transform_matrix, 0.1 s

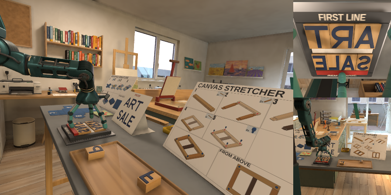R 402 179 44, -1 0 -100, 12 -99 0, 148, tips 0 -96 146, 83 48 147, -54 31 152. Base. Camera 635 -498 271, 4 99 -14, 100 -3 7
matrix: 0.992 0.122 -0.007 0.402 0.122 -0.993 -0.001 0.179 -0.007 0.000 -1.000 0.044; gripper: 0.148; thumb: 0.000 -0.096 0.146; index: 0.083 0.048 0.147; middle: -0.054 0.031 0.152
base: 0.000 0.000 0.000

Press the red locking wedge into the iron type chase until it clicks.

matrix: 0.992 0.123 -0.003 0.401 0.123 -0.992 0.002 0.178 -0.002 -0.003 -1.000 0.037; thumb: 0.000 -0.097 0.146; middle: -0.053 0.031 0.152
